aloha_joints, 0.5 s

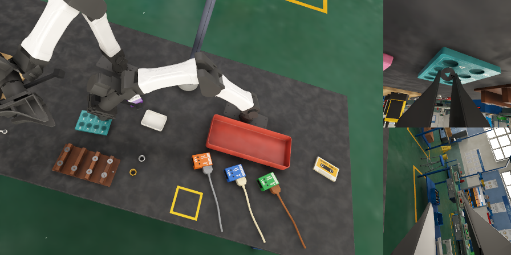R joints -24 10 117 -20 14 78, 464 -289 235, 61 79 -7, 11 0 99, 40. L joints 65 52 57 33 93 2, 316 -240 27, 31 -55 -78, 88 48 1, 18. Camera 643 97 893, -44 0 -90, -33 93 15
[1.139, 0.908, 0.991, 0.568, 1.622, 0.042, 0.24, -0.424, 0.171, 2.047, -0.347, 0.242, 1.364, 0.53]

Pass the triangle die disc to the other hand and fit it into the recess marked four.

[1.139, 0.894, 1.018, 0.568, 1.622, 0.041, 0.18, -0.424, 0.171, 2.047, -0.347, 0.242, 1.364, 0.53]
